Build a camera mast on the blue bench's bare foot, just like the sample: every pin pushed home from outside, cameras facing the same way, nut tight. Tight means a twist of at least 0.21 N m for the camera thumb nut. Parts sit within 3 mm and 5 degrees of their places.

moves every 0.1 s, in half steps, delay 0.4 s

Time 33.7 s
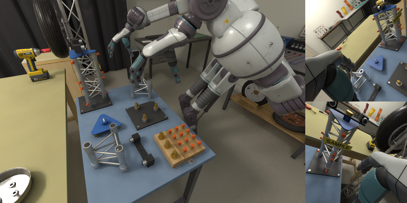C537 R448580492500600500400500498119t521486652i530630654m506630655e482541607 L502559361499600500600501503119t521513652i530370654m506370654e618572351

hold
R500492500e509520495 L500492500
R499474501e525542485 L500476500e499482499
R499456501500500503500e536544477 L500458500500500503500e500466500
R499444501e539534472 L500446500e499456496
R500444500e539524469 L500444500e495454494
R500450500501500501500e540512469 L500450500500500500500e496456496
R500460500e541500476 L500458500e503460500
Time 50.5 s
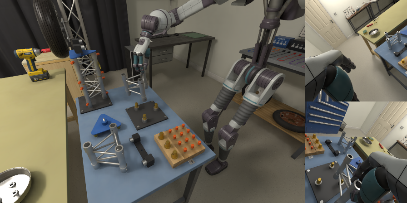C537 R487585446501600497442498419018t521538653i534576654m509577655e547534575 L590539284499600500594501534119t521513652i530370654m506370654e704553310

R539496446497530506500e502570438
R537504449497528508500e505570432
R532512452499526508500e509566433
R524526465499522506500e515556444
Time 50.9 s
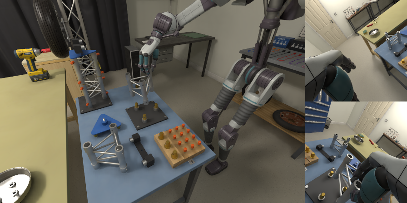C537 R496582434497600495425495434018t521538653i534576654m509577655e546546566 L589539284499600500594501534119t521513652i530370654m506370654e704553310

R514536478499518504500e520542463
R508542491e519526483
R503532496e512512498
R502520500500500502500e508504503
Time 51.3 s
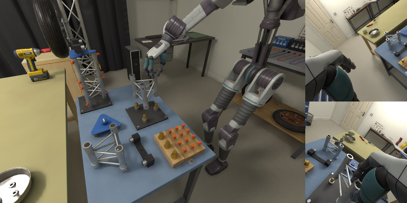C537 R503584423492600494413490451018t521538653i534576654m509577655e548560552 L590539284499600500594501534119t521513652i530370654m506370654e704553310

hold
hold
R500498500500500502500
R500500500499500504500t502523492m499484492
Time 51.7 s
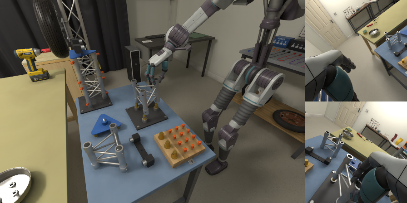C537 R505592421492599494411490456018t521538653i534576654m509577655e551567547 L589539284499600500594501534119t521513652i530370654m506370654e704553310

R502508502496500510500
R506514503494498513500
R506510503494498511500
R504504501
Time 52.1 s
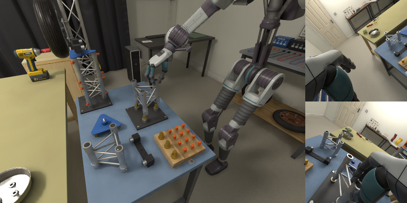C537 R504592421491599494410489457018t521538653i534576654m509577655e551567547 L590539284499600500594501534119t521513652i530370654m506370654e704553310

R502504498
R500506498
R500512500
R502518502
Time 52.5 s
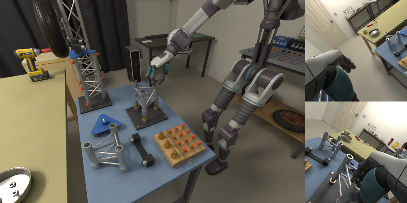C537 R505595421484598491412482457018t521538652i534576654m509577655e555568550 L590539284499600500594501534119t521513652i530370654m506370654e704553310

R502512502
R500502500
hold
hold
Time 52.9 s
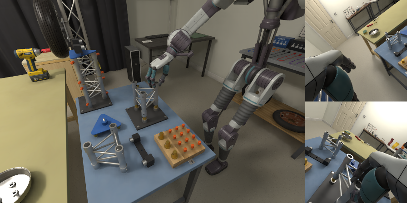C537 R505597421484598491412482456018t521538652i534576654m509577655e556568550 L589539284499600500594501534119t521513652i530370654m506370654e704553310

R500504500
R500510500
R500514500
R500514500500500502500
R500512500
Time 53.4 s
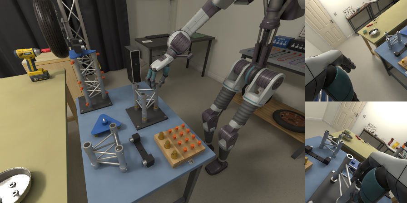C537 R505598421484598491412482456018t521538652i534576654m509577655e557568551 L589539284499600500594501534119t521513652i530370654m506370654e704553310

R500508500
R502504500
hold
hold
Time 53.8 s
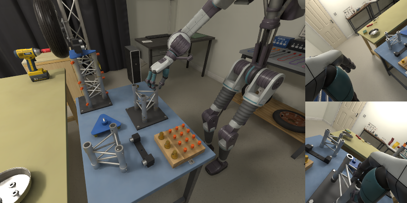C537 R505602421484598491412482456018t521538652i534576654m509577655e558569551 L590539284499600500594501534119t521513652i530370654m506370654e704553310

hold
Li499500500m500508500
Li496500500m500532494
Li493500499m501562471
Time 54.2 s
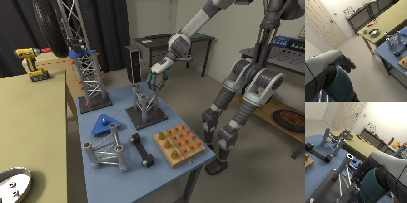C537 R505603421484598491412482456018t521538652i534576654m509577655e558570551 L590539284499600500594501534119t521513652i530370654m506370654e704553310

Li493500499m502564445
hold
hold
Lm501503491
Lm501501493
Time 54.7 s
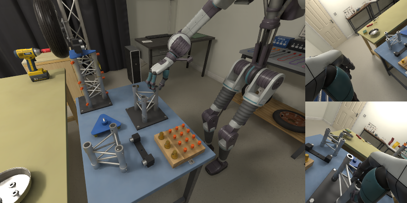C537 R505603421484598491412482456018t521538652i534576654m509577655e559570551 L590539284499600500594501534098t521514652i525371653m506419638e704553310

hold
hold
hold
hold
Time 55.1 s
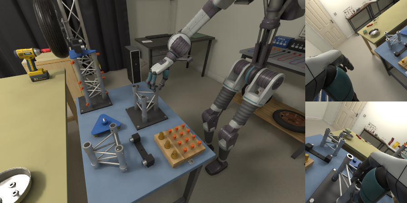C537 R505603421484598491412482456018t521538652i534576654m509577655e559570551 L590539284499600500594501534085t521514652i522371653m508445598e704553310

hold
R500502500500500500500t501513497i499493498m499491496 L496516510500502498500t500497501i500510502
Rt500501500i500499500m500499500 L491534519501504496500t500494501i500513502
Rt500499500i500501500m500501500 L485550528501506492500t500491501i500515501
L480560533502508490500t500489500i500512500
Rt500499500i499501500m500501500 L474566536502508490500t500489500i500511500
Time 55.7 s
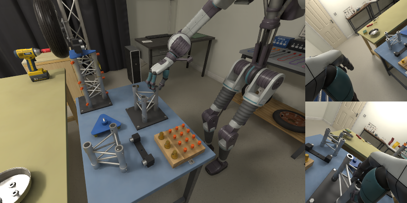C537 R505603421484598492412482456018t521538652i534576654m509577655e558570551 L589539284499600500594501534085t521514652i522371653m509445593e704553310

L471568540500508490500t500489500i500511500
Rt500496500i500504500m500504500 L469568544498510488500t500489500i500511500
Rt500491500i500510499m500510499 L465566543498510488500t500489500i500511500
Rt500487500i500514499m500514498 L462562545498510489500t500489500i500511500
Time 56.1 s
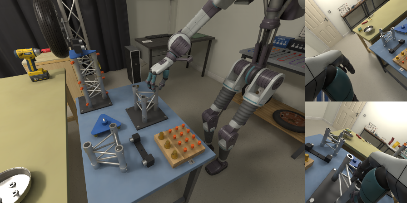C537 R505603421485598492412482456022t521536653i534578655m509579655e558570551 L587549289505600501595495530068t522504653i522387654m509445593e704553311

Rt500492500i500509500m500509499 L460562546496510489500t500489500i501511500
Rt500498500i500503500m500503500 L458560550493510491500t500489500i501511500
R498494500 L457556552493510491500t500490500i501511500e453506480
R498474500i500499500 L457554554491508492500t500490500i500504500e445518487
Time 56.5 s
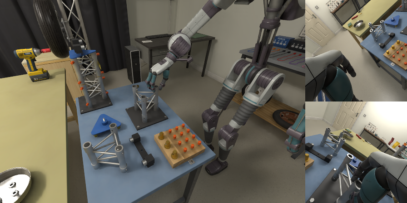C537 R505603421484598492412482456030t521532653i534582655m509583655e559570551 L580564298515599499596486523047t522491653i522401654m509445593e702551307

R500452500m500499500 L457552556489508494500t500490500i500504500e442526495
R500440500503500496500 L458552560486508496500t500490500i500503500e441536505
R496430501508500491500e455478481 L458548562486508498500t500499500m500500499e441542515
R492430511515500482500e439470474 L458548562486510498500t501492498i502512497m500500497e442548523
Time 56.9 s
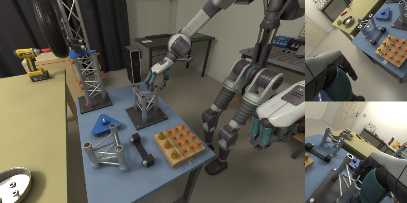C537 R505603421484598492412482456045t521525653i534591654m509591654e558570551 L572578309523597493596478517028t522478653i523414655m509445593e693550301

R484426524520498475500 L460544562484510499500t500499500i500501500m499500500
R479426543525494474500 L461546567482508501500t500497501m500500501
R472424558524492477500 L461542569481508505500t499500500i499497501m500500501
R467428570521488481500 L464538573481510507500t500490498i501509498m500500497
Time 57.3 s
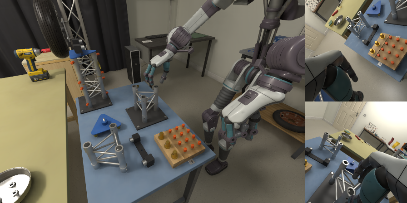C537 R505591421487599494411486456044t521526653i534590654m509590654e552567548 L563589321527595482596475514015t522468653i523419655m509445593e679557302

R466432576517482484500 L466538574481510507500t500498499i500499500m500501500
R463434579510478489500 L466538574479510507500t500501501m500500501
R461436581505476495500 L470536576478510509500
R460440583498474498500 L472534576480512511500
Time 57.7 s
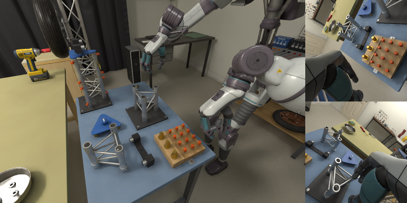C537 R501575431503599510412507452044t521526653i534590654m509590654e539557546 L553599335525591468597477511012t522466653i523421654m509445593e667568309

R460442585494470499500 L474534577480512511500
R460444585490468500500 L475534579480512511500
R458448582486468500500 L477534579480512513500e475530545
R456452582482468499500 L482536576482512513500e481524542
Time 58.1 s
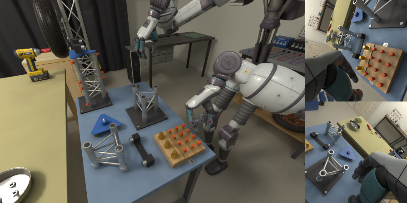C537 R494560448507598520422518440044t521526653i534590654m509590654e536542557 L546607350518586453598484507010t521464653i523421654m509446593e657578320

R457454578482470501500 L485538568484512512500e488522539
R462458571482476501500 L490538551486510510500e495514530
R468468560486480500500 L497542532489508508500e505508517
R473476544490488500500 L500540514493506505500e509504508
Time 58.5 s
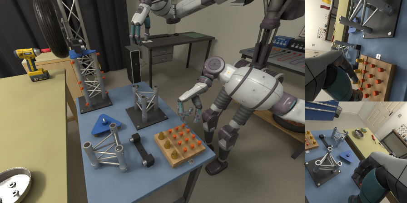C537 R484547467503599513441512420044t521526653i534590654m509590654e547523580 L539615369504578437600494499011t521465653i523420654m509445593e651587333

R481486527494494501500e514476516 L501542504e508502503
R492494513 L500534498
R497496506500500500500 L498522498
L500514498
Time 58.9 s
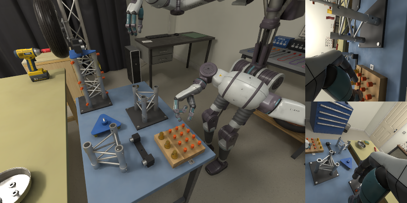C537 R477539480501600502455502411044t521526653i534590654m509590654e553514588 L537622378496572430600500494011t521465653i523420654m509445593e650589338

L500504500
L500500500
hold
hold
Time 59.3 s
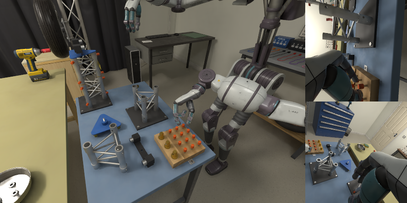C537 R475537484501600500457500409044t521526653i534590654m509590654e555511591 L537630378495571430600500493011t521465653i523420654m509445593e651590338

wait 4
L503504496
L503506492
L503504494
hold
hold
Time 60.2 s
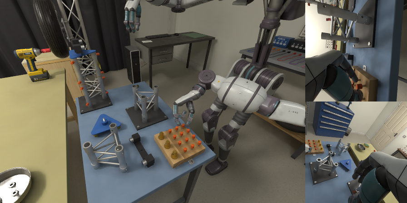C537 R475537484501600500457500410044t521526653i534590654m509590654e555511591 L537630378495571430600500492011t521465653i523420654m509445593e652590338

hold
L500500502t500495500i500501501
Lt500494500i500503501
L500500502500502500500t500494500i500504501
Lt500494500i501506500
Lt500495500i501507500
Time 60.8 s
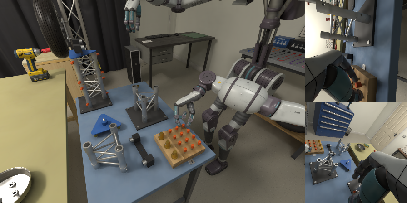C537 R475537484501600500457500410044t521526653i534590654m509590654e555511591 L537631377494571430600500492011t521465653i523420654m509445593e652590338

Lt500495500i501507500
Lt500498499i500504499
Lt501494497i501507497m500500498
L500502500t501490496i502509496m500501496
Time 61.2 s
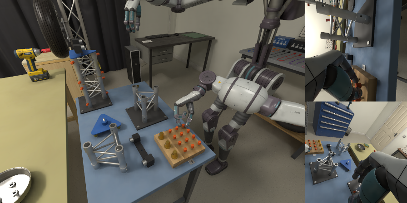C537 R475537484501600500457500410044t521526653i534590654m509590654e555511591 L537631378494571430600500492003t522458654i524424656m509445593e652589337

L500498500t501489497i502509497
L500478500m500500496
L500454500m500500496
L500440500502498500500t501491497i501510497m500500496e489496492
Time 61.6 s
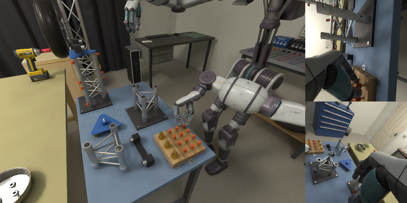C537 R475537484501600500457500410044t521526653i534590654m509590654e555511591 L537631378494571430600500492001t521457654i524427656m509445593e652589337

L498436502508498501500m500500496e487494490
L491428505517498507500e491496491
L486422510527498510500m500500496e495498495
L478430513533496509500e492500501
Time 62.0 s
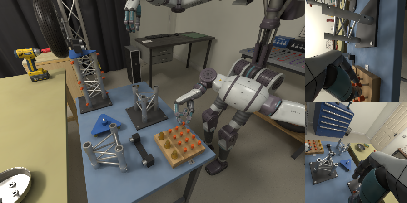C537 R475537484501600500457500410044t521526653i534590654m509590654e555511591 L537624378494571430600501492000t521456653i525427655m509446587e651589336

L470442513535494510500m500500496e487502506
L466458513535494508500
R498502500 L466470509535496508500
L463478504535496508500m500498499
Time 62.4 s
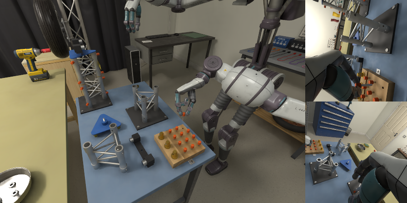C537 R475538484501600500457500410044t521526653i534590654m509590654e555511591 L536611380491579439600506493000t521456653i524427655m509446583e650588335

L462488500536496504500
L460494496536496502500
L459498491538496502500
L457506489538496502500e497496493
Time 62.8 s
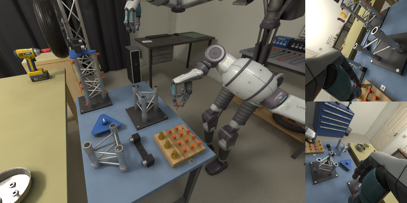C537 R475537484501600500457500410044t521526653i534590654m509590654e555511590 L528601383488592462599513499000t521456653i524427655m509446580e648589337

L456512487536498502500
L456520483536500500500
L455526481537500498500
L453532476537502498500
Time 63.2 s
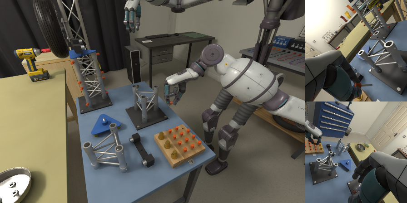C537 R475537484501600500457500410044t521526653i534590654m509590654e555511590 L518600384487599492599514507000t521456653i524427655m509444579e646589337

L452538474537504498500
L450548470537504496500
L448554469537506496500
L447562467537508498500
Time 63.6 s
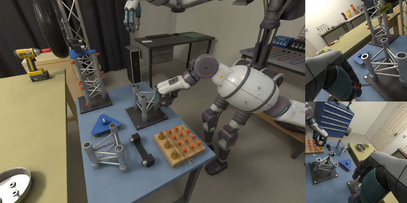C537 R475537484500600500457500410044t521526653i534590654m509590654e555511590 L510603382488598516599510511000t521456653i524427655m509444579e644588336

L449570465535508497500t503491498
L450576468535508499500
L453578476533510499500
L467564493526508500500
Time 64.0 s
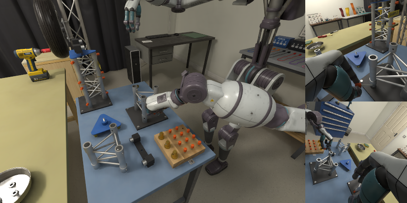C537 R475537484500600500457500410044t521526653i534590654m509590654e555511590 L497614377493589546600503508000t521456653i524427655m509444579e637586332

L480542511518506501500
L494522525
L501506531502500500500
L503502519
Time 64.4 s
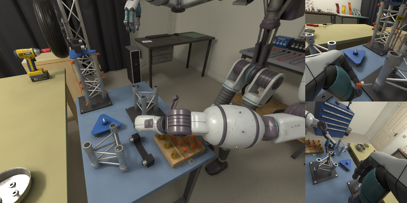C537 R475537484501600500457500410044t521526653i534590654m509590654e555511590 L487629372499574567600500501000t522456653i524427655m509444579e626585335

L501500506
hold
hold
L495502503500502500500
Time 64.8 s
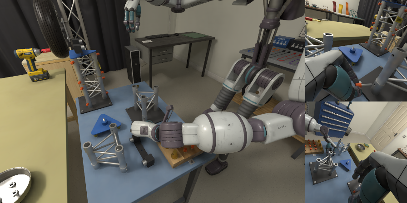C537 R474537484501600500457500410044t521526653i534590654m509590654e555511590 L486633376500570571600500499000t522456653i524427655m509444579e624586338

L493500505500504500500
hold
L500498500
L502500502
